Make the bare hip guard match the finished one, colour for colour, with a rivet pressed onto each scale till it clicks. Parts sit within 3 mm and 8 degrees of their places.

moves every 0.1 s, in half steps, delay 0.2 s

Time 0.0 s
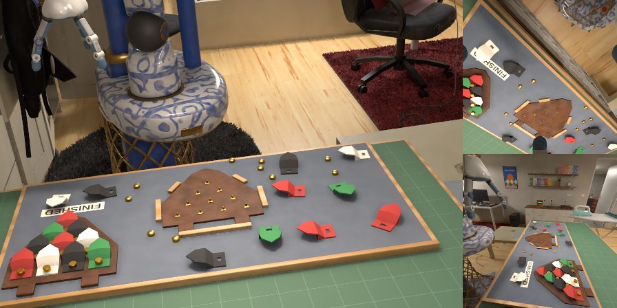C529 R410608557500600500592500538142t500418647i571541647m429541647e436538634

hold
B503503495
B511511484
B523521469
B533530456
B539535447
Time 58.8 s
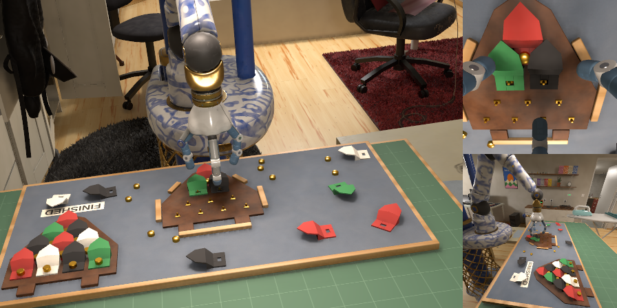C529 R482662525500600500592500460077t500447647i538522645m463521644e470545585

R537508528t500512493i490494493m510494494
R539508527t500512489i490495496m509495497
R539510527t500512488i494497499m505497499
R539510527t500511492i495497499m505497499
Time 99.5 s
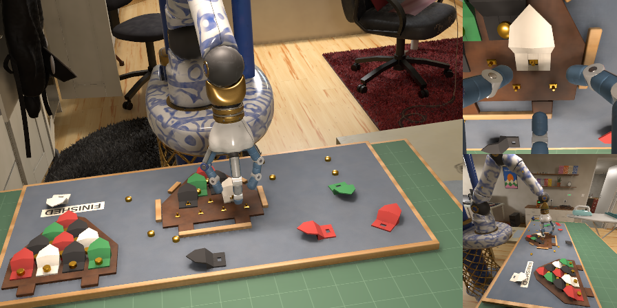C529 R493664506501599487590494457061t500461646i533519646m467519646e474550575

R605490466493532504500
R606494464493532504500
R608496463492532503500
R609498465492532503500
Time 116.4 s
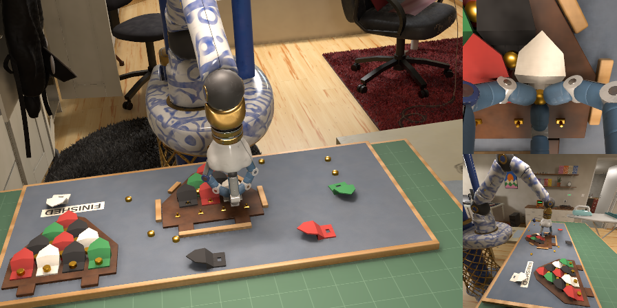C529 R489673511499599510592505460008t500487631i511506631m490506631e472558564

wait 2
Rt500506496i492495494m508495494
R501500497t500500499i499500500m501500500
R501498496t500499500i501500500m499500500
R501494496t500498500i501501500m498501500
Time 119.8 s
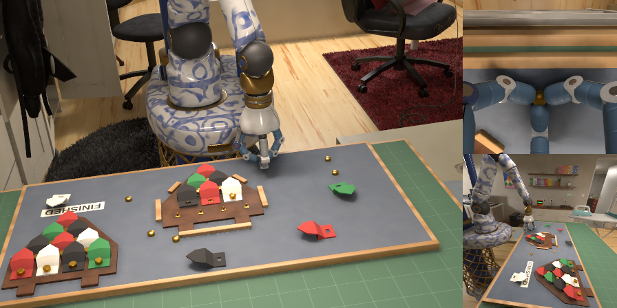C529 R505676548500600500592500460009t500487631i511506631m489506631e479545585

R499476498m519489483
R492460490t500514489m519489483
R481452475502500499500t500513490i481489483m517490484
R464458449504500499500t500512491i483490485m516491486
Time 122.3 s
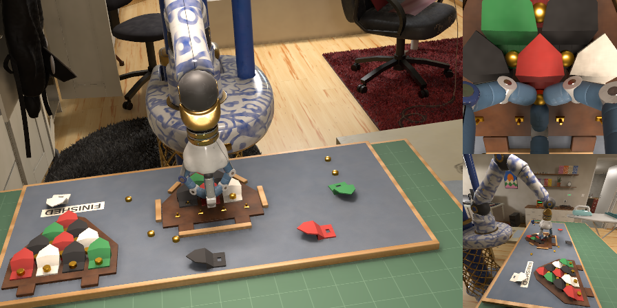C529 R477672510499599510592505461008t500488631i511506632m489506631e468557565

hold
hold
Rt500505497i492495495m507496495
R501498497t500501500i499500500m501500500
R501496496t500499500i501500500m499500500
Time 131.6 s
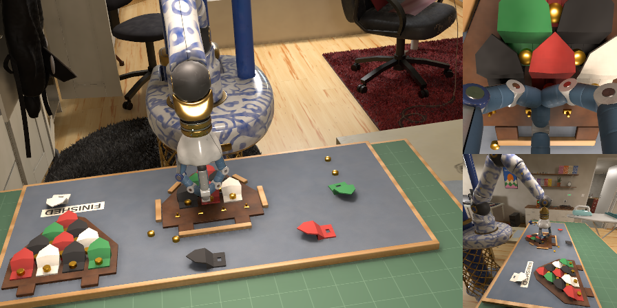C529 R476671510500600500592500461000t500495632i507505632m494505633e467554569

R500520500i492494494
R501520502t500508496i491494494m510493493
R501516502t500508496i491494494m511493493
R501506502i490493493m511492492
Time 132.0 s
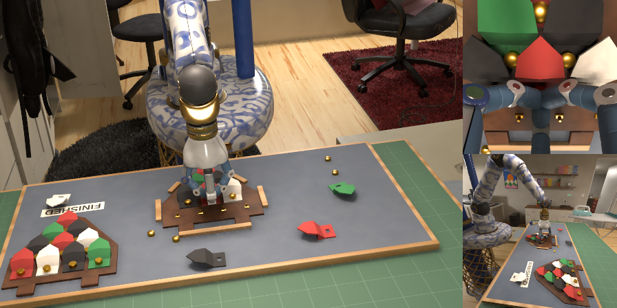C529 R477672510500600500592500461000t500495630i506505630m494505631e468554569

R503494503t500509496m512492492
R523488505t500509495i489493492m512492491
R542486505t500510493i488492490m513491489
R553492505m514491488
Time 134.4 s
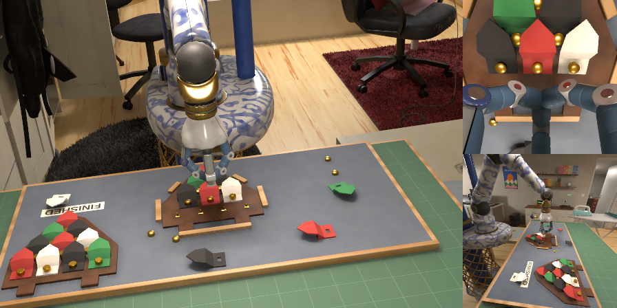C529 R478660508500600500592500461000t500496632i506505631m495505632e467551574

Rt500499500i500500499m501500499
Rt500499500i501501500m500500499
Rt500491507i506504505m493504506
Rt500469517i527516518m473516517
Rt500444518i548528518m457525518
Rt500442509i550528510m452527510
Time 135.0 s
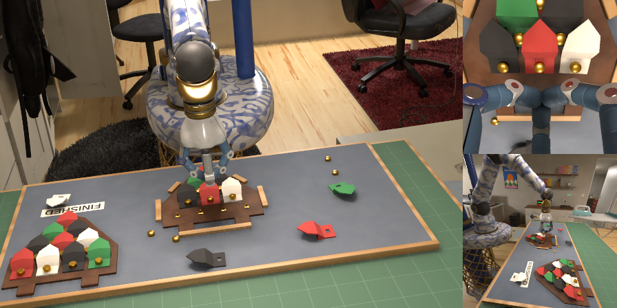C529 R477660508500600500592500461008t500489636i511508634m490507636e467551574

Rt500457499i540522498m458523498
Rt500476495
hold
Rm496502498
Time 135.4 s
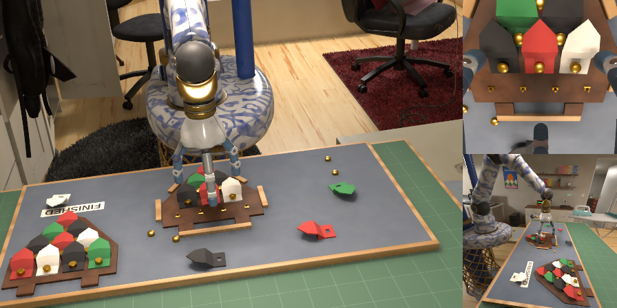C529 R477660508500600500592500461135t500424649i566539649m436538649e467551574

R502500499t500504499i499499499m502499499
R503500497500498500500t500514500i493495500m508495500
R507500496500494500500t500513500i490494500m510494500
R514500491500488500500t500510500i490494500m510494500
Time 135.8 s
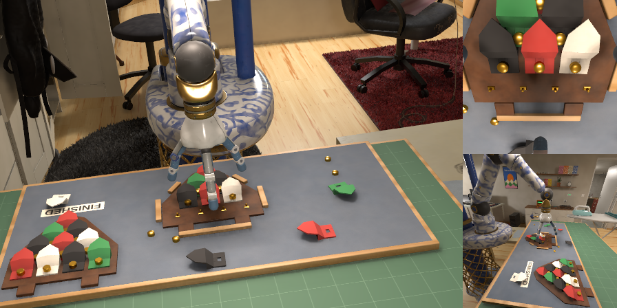C529 R478660508500600500592500461142t500421647i570541647m431541647e467551574

R521498488499482498500t500505500i491495500m509494500
R530498483499474498500t500504500i491495500m509494500
R537500479499468498500t500504500i491494500m509494500
R547500476499462496500t500505500i491494500m510494500
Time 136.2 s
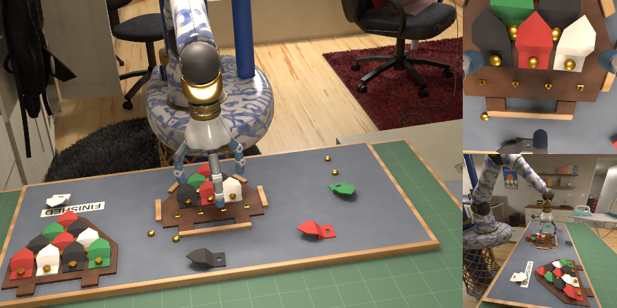C529 R480660507500600500595500469117t500434647i558534647m442534647e468552572

R552500472499456496500t500507500i491495500m510494500
R555500469499450496500t500508500i490495500m510494500
R559500467499450496500t500508500i490495500m510494500
R560500467499450496500t500508500i490494500m509495500
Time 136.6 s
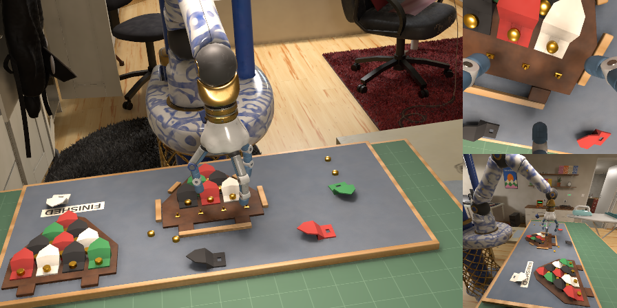C529 R491660501502600501600498501093t500442647i546526647m455526647e469556566

R560502467496448495500t500508500i496497500m504498500
R560504467496448495500t500508500i496497500m504498500
R560502465496448495500t500510500i497498500
R560504467496450495500t500508498i487493497m512493497
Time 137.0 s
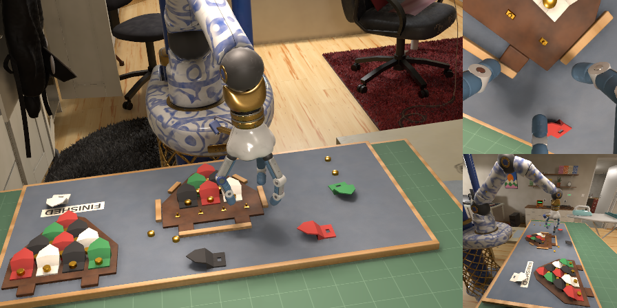C529 R504660494505600501592495538072t500452647i537521647m464521647e472563559

R560504467496450495500t500502499i498499499m501499499
R559506467494450496500t500505499i496498499m503498499
R557508468494450496500t500501501i505503501m495503501
R552510472494454496500
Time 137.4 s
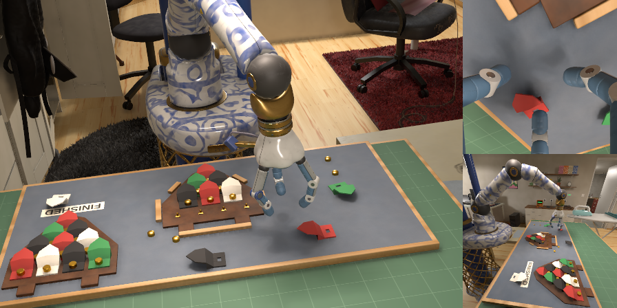C529 R515661488507600502575494566055t500460646i529517646m471517645e475570553

R546512474496462495500
R537512479497470497500
R526514485497478497500
R516512492497486499500
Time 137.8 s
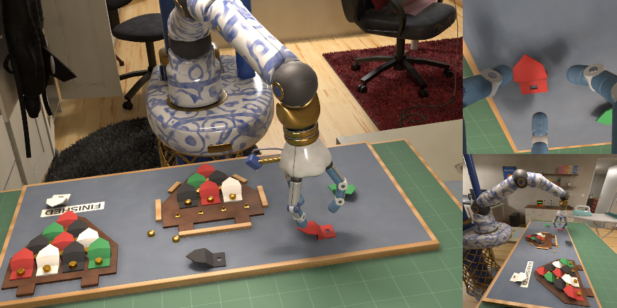C529 R527663481509600502549494587061t500461647i533519646m467519646e480579547

R508510497497494499500
R504504499
hold
R499500498500500500500
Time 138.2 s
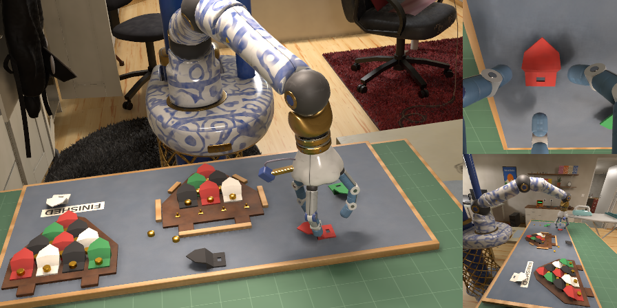C529 R531666479510599501539495592062t500461647i534519647m466519646e482584545

hold
R500500500
R501502502t500503500i498499500m502499500
R501514504501502502500t500506500i496498500m504498500
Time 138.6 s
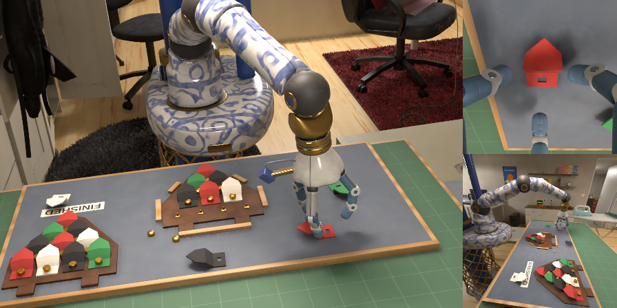C529 R531666479510599501538495592062t500461647i534519647m466519646e483584545

R500526506
R501524504501502502500t500505500i496498500m504498500
R498514501i496498500m504498500
Rt500508498i492495498m508495498
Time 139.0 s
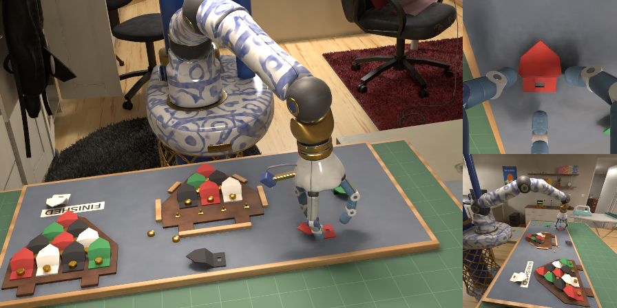C529 R531670480509600502540495592052t500467647i530517646m470517646e483585545

Rt500515495i483490494m517490494
Ri483490493m516491494
Rt500511497i489490496m508496498
R500498500t500506498i497489498m496502502
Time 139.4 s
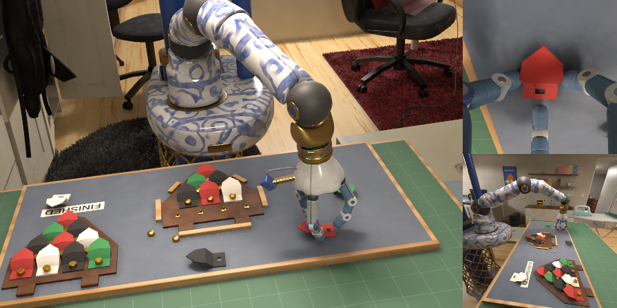C529 R531671480509600502540495592034t500472646i523519646m485509642e483586545

R500488500t500504499i501490499m492505503
R499474503500502500500t500503499i501491499m492505503
R483460506500510500500t500503499i500494499m494503502
R464452512500524500500t500503500i499496500m495502502
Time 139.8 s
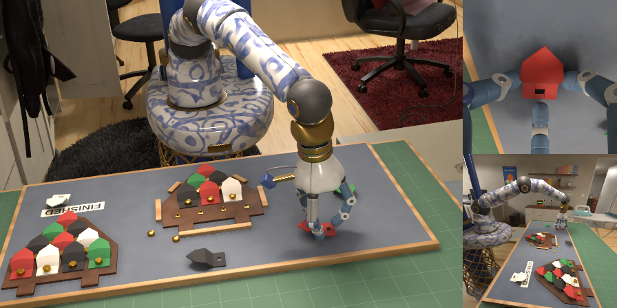C529 R531668480509600502540495591040t500471646i527517646m480512644e483584545

R433456521501542502500t500502500
R409470529503558503500i498497500m497502501
R395482532503568501500i498498499
R391488533503570501500
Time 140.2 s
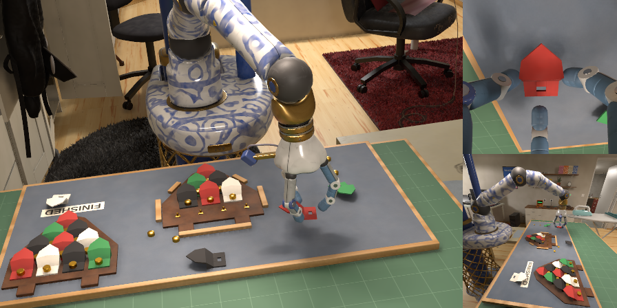C529 R518660484508600499564495576044t500470647i528517647m475514646e475572552

R390492536504570501500t500502499
R389494534504570501500e471454546
R389498534503570501500
R391502533502572499500m499500500
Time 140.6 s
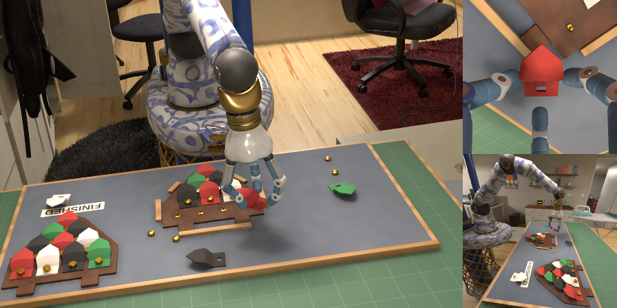C529 R498659490507600497591494541045t500470647i528517647m474515646e468562559

R389508534502572499500t500501500
R393510532502568499500
R407516530502560499500
R422524525502550499500
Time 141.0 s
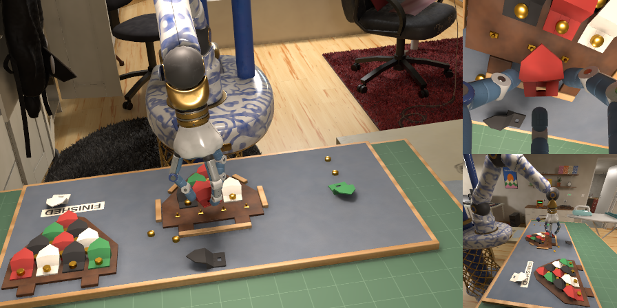C529 R474659497506600494599493490046t500470647i528517647m474515646e462555568

R452528514502530499500
R482526504
R498518501
hold
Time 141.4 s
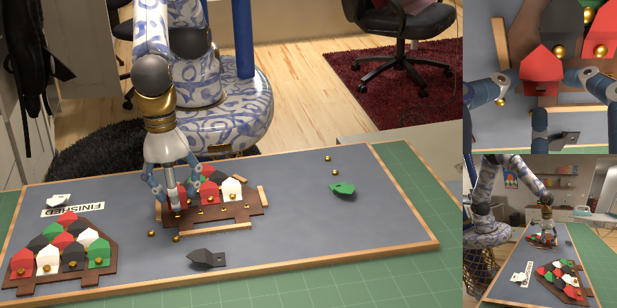C529 R461665501505600493591492460046t500470647i528517647m473515646e458554570

hold
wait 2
R497500499498500501500
R496502499497498503500
R497506499
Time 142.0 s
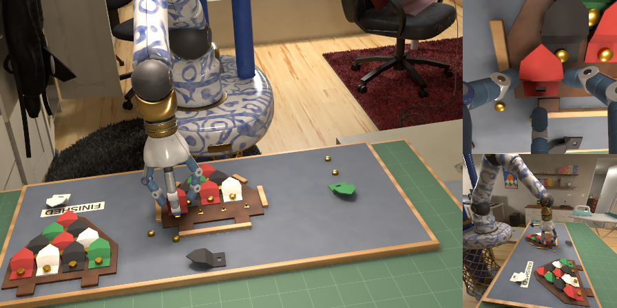C529 R461666501505600493592493461046t500470647i528517647m473515646e458554570

R500512500
R500514500
R500512500
hold
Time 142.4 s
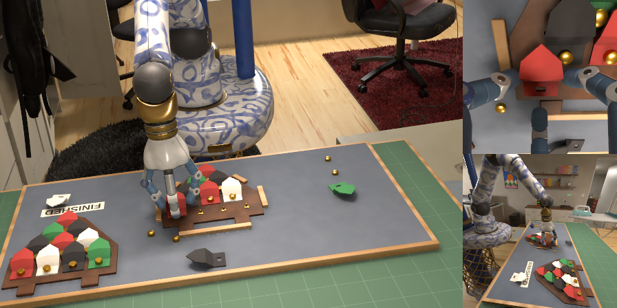C529 R460668500504600492592494462046t500470647i528517647m473515646e459554569

hold
hold
Rt500501500i499499500
Rt500499500i500499500
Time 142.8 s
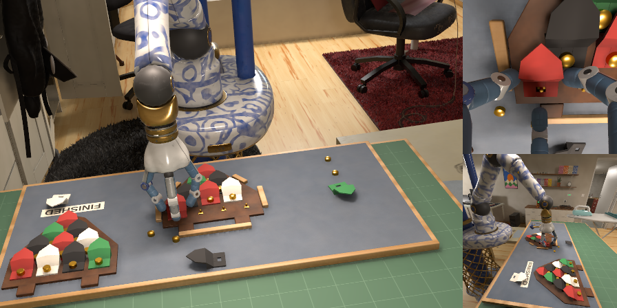C529 R460669500504600492592494462046t500470647i528517646m473515646e459555568

Ri501501500m499501500
Rt500498500i502501500m498501500
Rt500498500i502501500m497502500
Rt500496500i503501500m497502500
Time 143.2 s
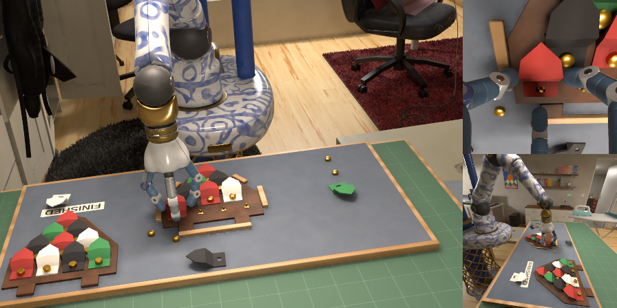C529 R460669500504600492592494462049t500468647i529517647m473515646e459555568

Rt500493500i505503500m495503500
Ri503502500
Rt500497499i502501500m497502500
hold
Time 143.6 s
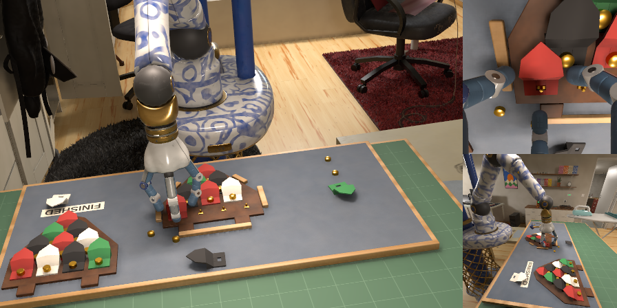C529 R460669500504600492592494462058t500463647i533519647m469518646e459555568

R500498500
R499494498
R499488498
R500480500
R511474502501512497500
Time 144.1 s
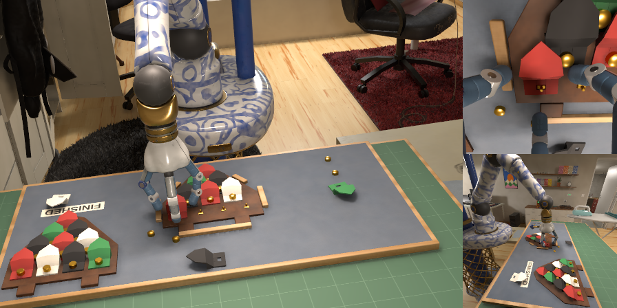C529 R460668500504600492592494462061t500461646i534520647m467519646e459554569

R534470505503532497500
R558474508506556498500
R576480512508578497500
R589486514509590497500
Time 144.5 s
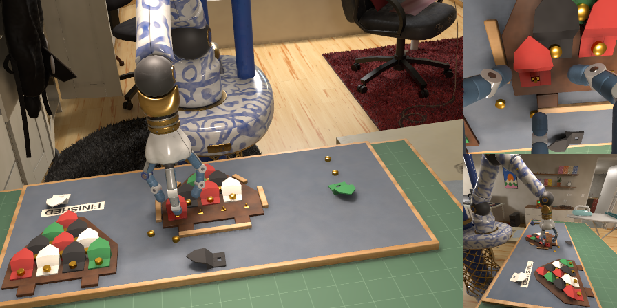C529 R463664501504600492587493452061t500461646i534520647m467519646e461553571

R592490517509594497500
R594494516508596497500
R594496516508598499500
R594498516508598499500
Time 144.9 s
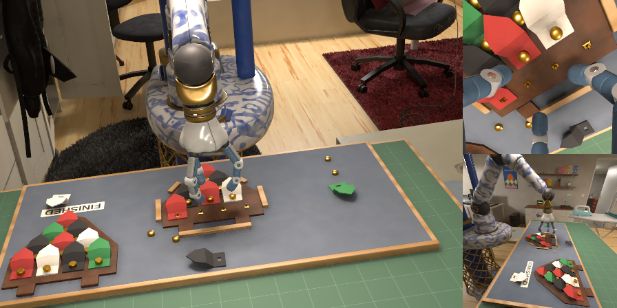C529 R483660504502600497536496407061t500461646i534520647m467519646e475551573

R594500516507596502500
R594500516507596502500
R594502516505598502500
R594504516506598504500
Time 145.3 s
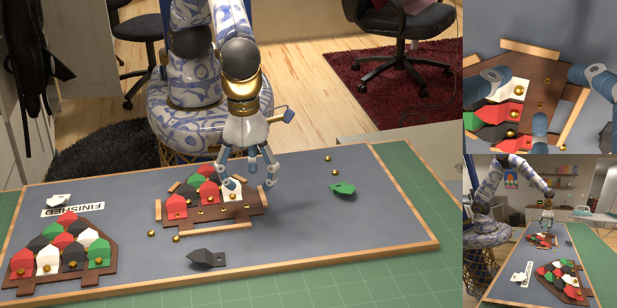C529 R503660508500600501466501406061t500461646i534520647m467519646e488554574

R594504516506596506500
R594506516504596507500
R592510517504596507500
R588512516503590508500
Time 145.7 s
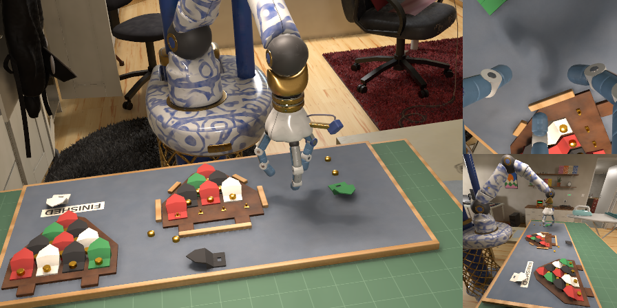C529 R523660512498600506413501450061t500461646i534520647m467519646e502559575

R579516513503580508500
R558518510502562506500
R536518507501540504500
R518514502501520502500
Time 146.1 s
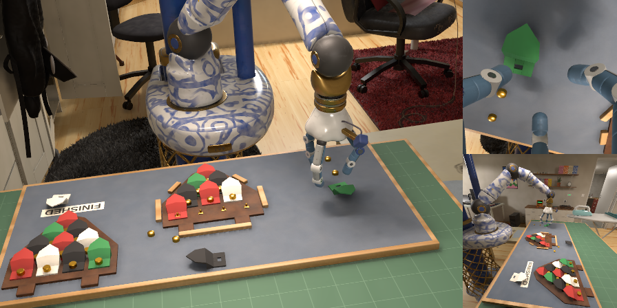C529 R540663515497600509401496510061t500461646i534520647m467519646e513566576

hold
hold
R500498500499500498500
hold
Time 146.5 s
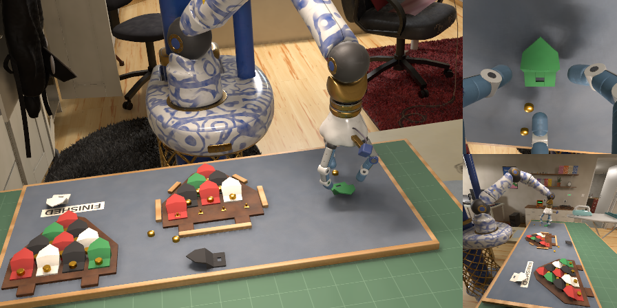C529 R544666515497599510403494523061t500461646i534520647m467519646e515568576

R499508503t500504500i495497500m504498500
R497522503
R499526503t500504500m504498500
R500520500t500504500i496498500m504498500
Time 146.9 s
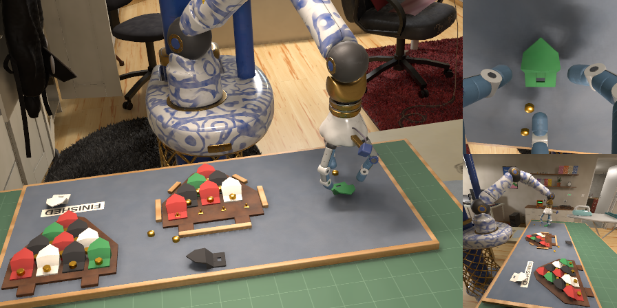C529 R544667516497599510403495524057t500463646i532518647m468518646e515569576

R500510500i496497499
Rt500513496i482490493m517490494
Rt500502499i497498499m502498499
Rt500508498i491493497m508495497
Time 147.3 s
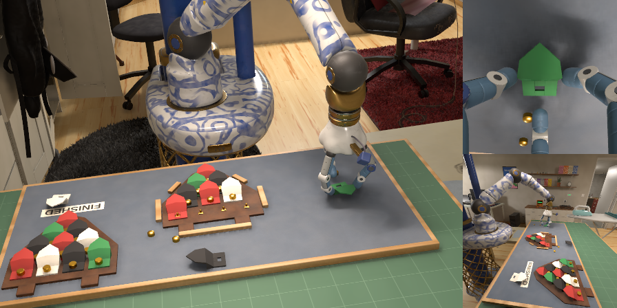C529 R544670516497599510403495524049t500467646i528516647m472516646e516570575

Rt500513496i488487494m509495496
R500494500t500511497i491489496m507496498
R498482501t500509498i494489497m502499500
R493468498497492499500t500506499i498490499m495503503
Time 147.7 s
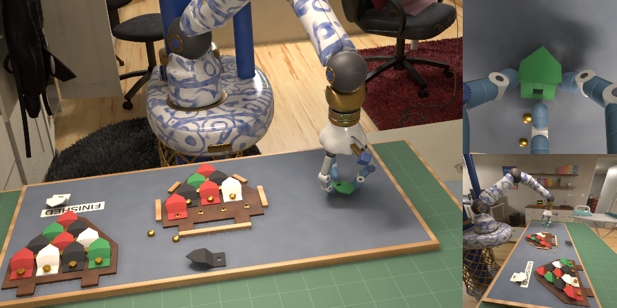C529 R544670516497599510403495524034t500470646i522517645m485509642e516570575

R484458497497474499500t500504499i500491499m494504503
R470458493499448496500t500503499i500493499m493504502
R455468492498422494500t500503499i499495499m495503502
R446480489498408494500t500503499i499497499m496502501
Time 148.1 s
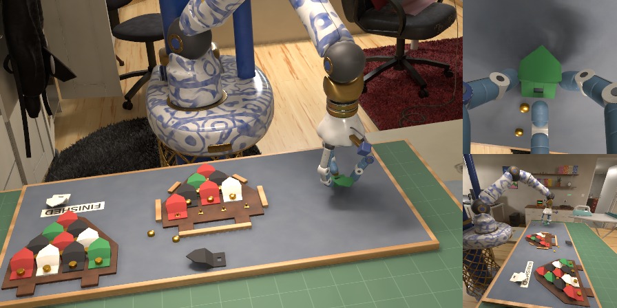C529 R542664515497600508401496511039t500469646i525516647m482511644e512565577

R443486488498402494500t500502499m497502501
R443492488496402495500t500502500m497501501
R443492488496400495500i498498500m498501501
R445494487497400497500i497497499
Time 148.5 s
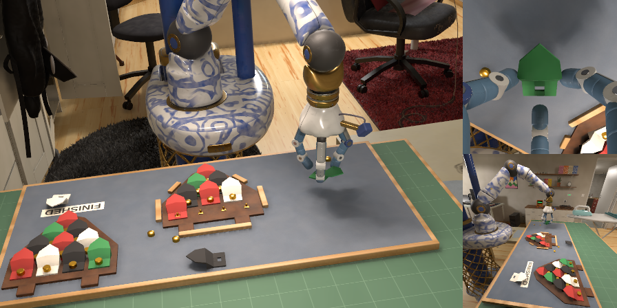C529 R531660513497600505415500447043t500468646i527515647m477514646e502559576

R445496487497402499500i498498499
R445498487498402501500
R444500490496400501500
R444502490496400501500t500501499i499498500
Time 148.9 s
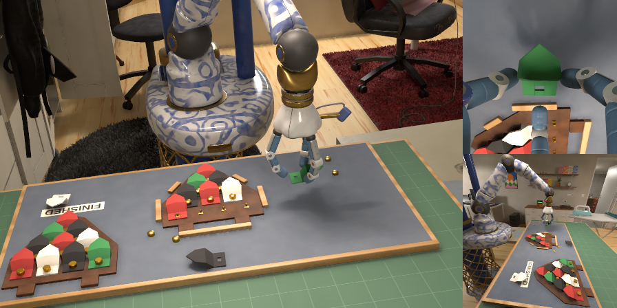C529 R519659510497600501472500404044t500468647i526516647m475514646e492555575

R443502488497402503500m499501500
R445504487498402505500
R445508487498402505500
R447510488498406505500t500503500i496497499m501499500
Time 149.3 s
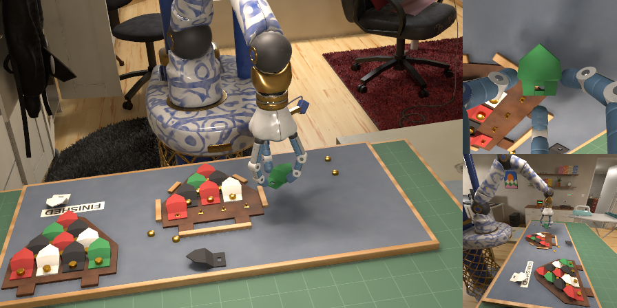C529 R508659508497600496534498406045t500468646i527516647m475514646e485553574

R452514491498416505500t500505499i494496498m504498499
R466520493498440505500
R482526498499470503500t500504499i497496498m502499499
R496522499t500503499i498496499m499500500
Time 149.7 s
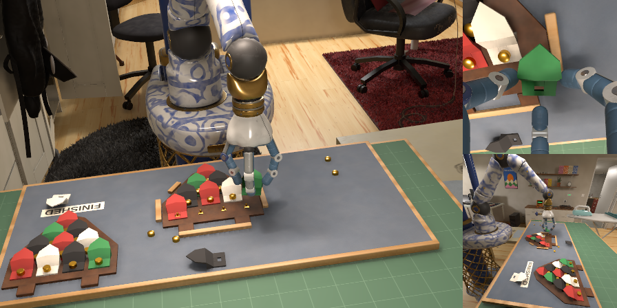C529 R497662505497600492588499453043t500469647i525516647m477514646e476553572

R500512500500498500500t500502499i499496499
Rt500502500i499497500m498501501
Rt500502500i499497500
Rt500502500
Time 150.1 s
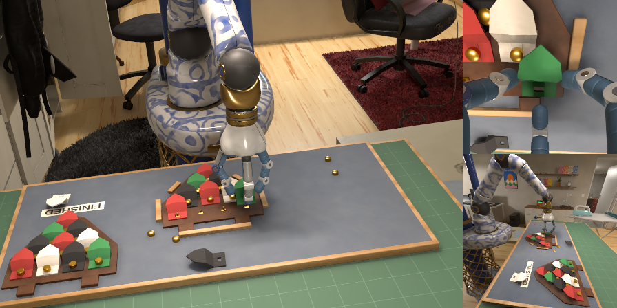C529 R495666505497600492592499461043t500468646i525516646m477513646e476553570

R500500500498498501500i499498499m498501500
R500502500497496503500t500501499
R502506499497496503500
R502510499
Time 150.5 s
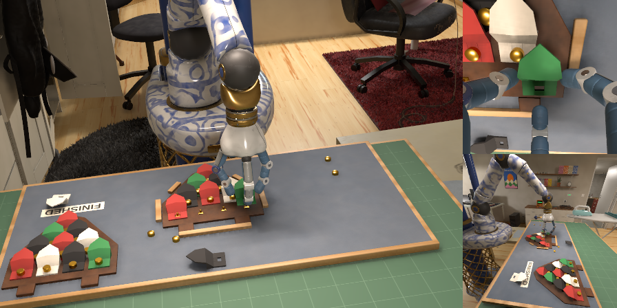C529 R495666505497600491592499462045t500468647i526516647m475514646e476553571

R500512500t500503499i497497499m502499499
R500512500t500506499i493494498m506497498
R500508500t500508498i491493497m508495497
hold
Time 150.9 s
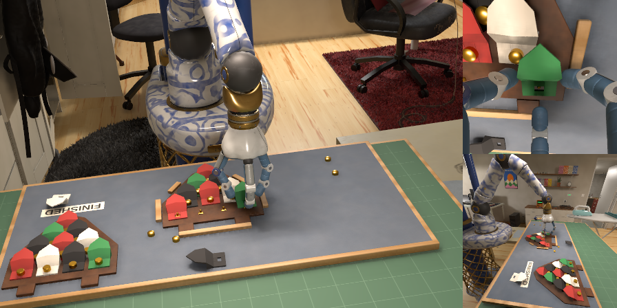C529 R495668505496599490593500463044t500468646i526516646m475514646e477554570

Rt500505499i495494498m501499500
Rt500504499i497494498m497502501
Rt500503499i498495499m496503502
Rt500502500i499498500m499501501
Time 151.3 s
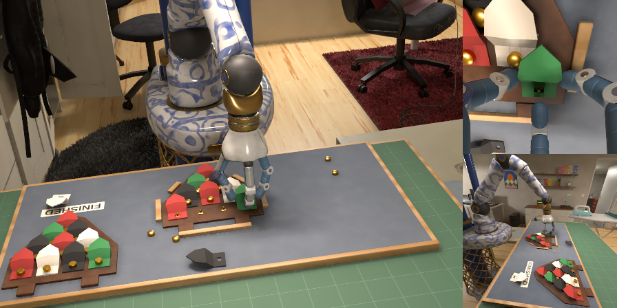C529 R495669505496599490593500463038t500469646i525516646m481511644e477554569

Rt500501500i499500500m502498499
Rt500499500i500501500m502498499
Rt500499500i501501500m500500499
Rt500498500i502501500
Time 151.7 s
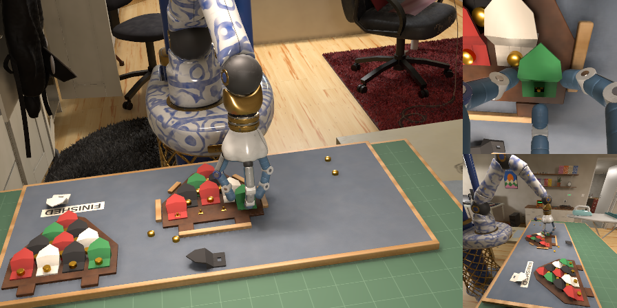C529 R495669505496599490593500463041t500468647i526517647m480511644e477554569

Rt500497500m498502500
Rt500493500i506503500m490506502
R500500500t500495500i506502500m489506502
Rm490506502
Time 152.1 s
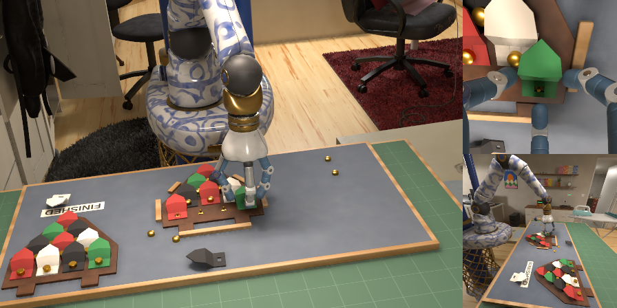C529 R495669505496599490593500463045t500465647i527518647m479512644e477554569

Ri503500500
Rm497502501
Ri502500500m498501500
R500498500i502500500
